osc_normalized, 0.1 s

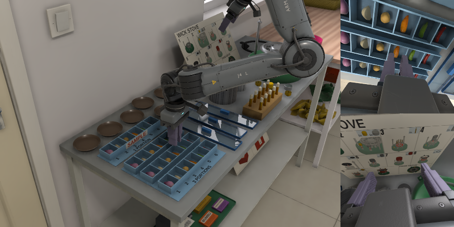R 349 -278 255, 48 -7 -87, 8 -99 12, 94. L 175 349 70, 0 -1 -100, 8 -100 1, 15. Base. Camera -356 1075 739, 51 -67 -53, -80 -60 0

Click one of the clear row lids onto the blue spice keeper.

[0.000, 0.000, 0.000, 0.000, 0.000, 0.000, -1.00, -0.010, -0.002, -0.042, 0.006, 0.005, -0.006, 0.69, 0.000, 0.000, 0.000]
